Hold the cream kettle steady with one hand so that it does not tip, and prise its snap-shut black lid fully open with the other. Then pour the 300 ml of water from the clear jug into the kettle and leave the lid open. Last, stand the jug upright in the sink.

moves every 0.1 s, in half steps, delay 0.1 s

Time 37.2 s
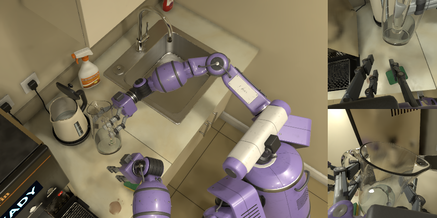C560 R452799403431508428438545564107e574766460 L476814363450582527557508582042e516763262

R426480466481512490500
R428480464481512490500
R427478467484510490500
R429476469484510490500
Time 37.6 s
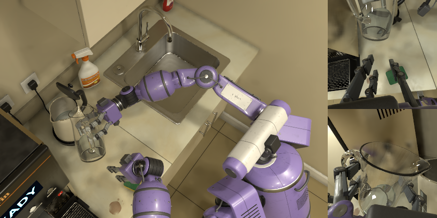C560 R435796395426503433447558562107e562771447 L476814363450582527557508582042e516763262

R438476474478510490500
R449476480473508489500
R469474495471506491500
R487474506472504492500
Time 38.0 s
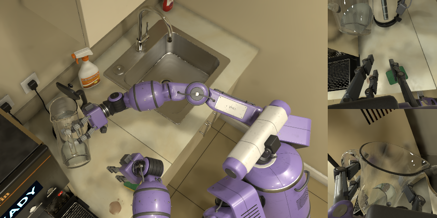C560 R422793389422500437455570555107e552777430 L476814363450582527557508582042e516763262

R495476515469504492500
R496478514469504492500
R495480510475504492500
R496484508482502494500
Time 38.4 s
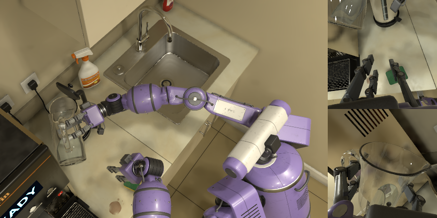C560 R419789391420491440461582541107e551780428 L476814363450582528557508582042e516763262

R500490506487502498500
hold
hold
hold
